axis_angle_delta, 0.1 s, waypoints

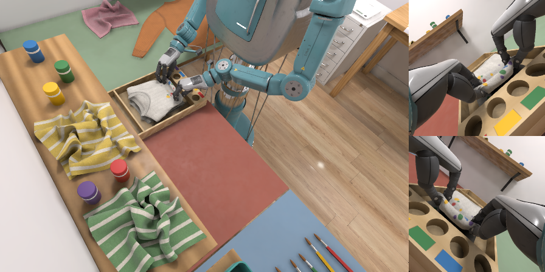R 351 -108 53, 38 23 -90, 89 18 43, 2, tips 12 33 125, 21 49 125, 3 52 126. L 348 -3 53, 39 -21 -90, -89 16 -43, 3, tips 17 -34 125, 22 -51 126, 4 -53 124. Base. Camera 739 548 866, -39 -35 -85, -80 59 11

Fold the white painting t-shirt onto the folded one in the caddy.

right position: -0.2 0.0 0.0; gripper: 0.0; thumb: 0.3 0.6 -0.2; index: 0.0 0.5 0.0; middle: 0.1 0.8 -0.1
left position: -0.1 0.1 0.0; rotation: 0.54 0.70 -0.48 0.1; gripper: 0.0; thumb: -0.1 -0.5 -0.3; index: -0.1 -0.3 -0.1; middle: 0.0 -1.0 0.1
base: 0.0 0.0 0.0
